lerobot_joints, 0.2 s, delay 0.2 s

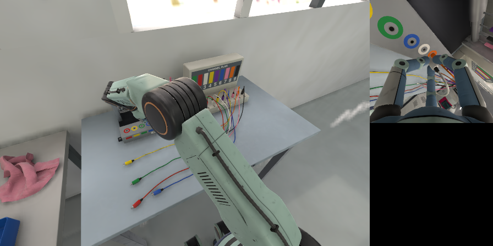R joints -21 42 67 -41 68 111, 615 87 94, 20 -53 -83, 25 -79 56, 11, tips 0 -13 145, 12 5 145, -13 7 145. Torso joints 233. Base. Camera 47 177 631, 62 -29 -73, -42 -91 0
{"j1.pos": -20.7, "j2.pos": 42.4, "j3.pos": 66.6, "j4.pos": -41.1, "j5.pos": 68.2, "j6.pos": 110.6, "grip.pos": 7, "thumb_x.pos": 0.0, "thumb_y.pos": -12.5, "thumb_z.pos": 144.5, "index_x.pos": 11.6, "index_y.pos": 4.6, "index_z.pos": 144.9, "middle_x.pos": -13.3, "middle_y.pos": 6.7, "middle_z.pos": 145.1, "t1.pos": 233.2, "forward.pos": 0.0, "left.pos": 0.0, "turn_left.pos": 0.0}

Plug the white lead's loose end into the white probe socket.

{"j1.pos": -20.9, "j2.pos": 44.5, "j3.pos": 66.2, "j4.pos": -42.7, "j5.pos": 66.9, "j6.pos": 112.2, "grip.pos": 0, "thumb_x.pos": 0.0, "thumb_y.pos": -5.8, "thumb_z.pos": 141.0, "index_x.pos": -2.3, "index_y.pos": 0.3, "index_z.pos": 137.8, "middle_x.pos": 0.2, "middle_y.pos": -0.1, "middle_z.pos": 137.8, "t1.pos": 233.1, "forward.pos": 0.0, "left.pos": 0.0, "turn_left.pos": 0.0}
